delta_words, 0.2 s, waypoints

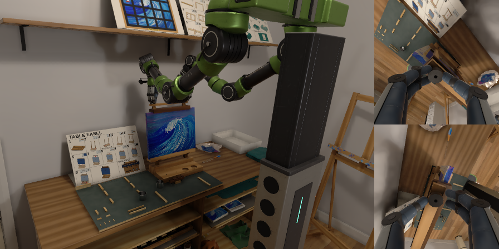R -3 314 1598, 8 99 -11, 87 -13 -47, 33, tips 0 -26 145, 12 25 147, -12 24 147. L -178 315 1468, 8 99 -11, 24 9 97, 18, tips 0 18 144, 12 -18 146, -12 -16 145. Base. Camera 773, 2 29 96, 100 -6 0

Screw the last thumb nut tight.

R right 0 open 3t500498500i500501500m500502500 L right 0 cw 1 close 13t500501500i500501500m500501500 B500500500
